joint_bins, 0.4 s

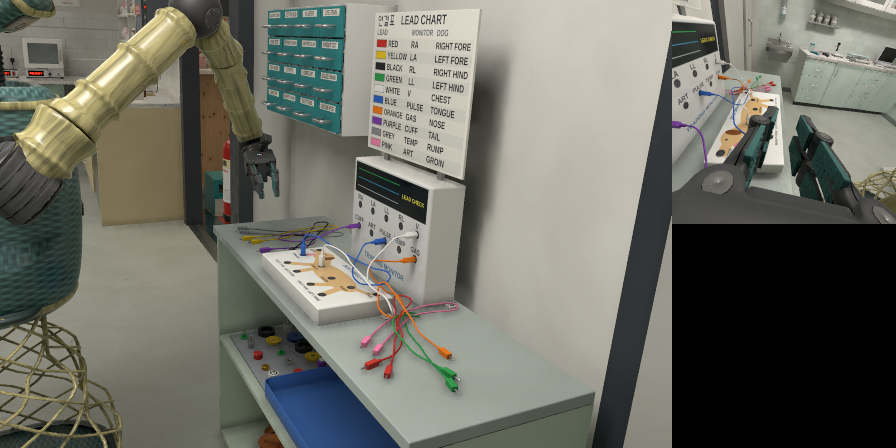R joints 135 -10 33 98 -54 -107 -14, 644 -73 961, -17 -93 -32, -97 21 -10, 27. Torso joints 495. Base. Camera 55 -1498 1328, 47 84 -29, 88 -48 4

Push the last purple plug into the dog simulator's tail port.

117 130 116 110 193 117 170 61 128 128 128 128
